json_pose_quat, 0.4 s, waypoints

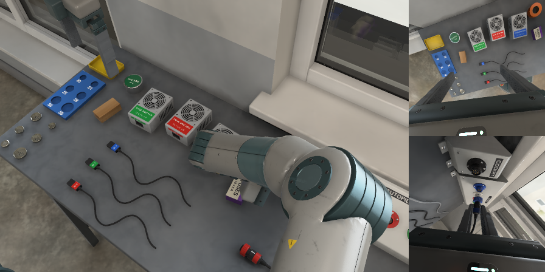R 637 -20 116, 50 -78 -38, 70 11 71, 20. L 481 505 282, 0 0 -100, 0 -100 0, 128. Base. Camera 233 -140 858, 37 45 -81, 71 -70 -6
{"right": {"position": [0.637, -0.020, 0.116], "rotation": [0.557, 0.667, 0.494, -0.036], "gripper": 0.020}, "left": {"position": [0.481, 0.505, 0.282], "rotation": [0.001, 1.000, 0.000, -0.001], "gripper": 0.128}, "base": [0.000, 0.000, 0.000]}

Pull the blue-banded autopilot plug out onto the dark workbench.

{"right": {"position": [0.630, -0.018, 0.123], "rotation": [0.499, 0.750, 0.430, -0.061], "gripper": 0.000}, "left": {"rotation": [0.000, 1.000, 0.000, -0.001]}}
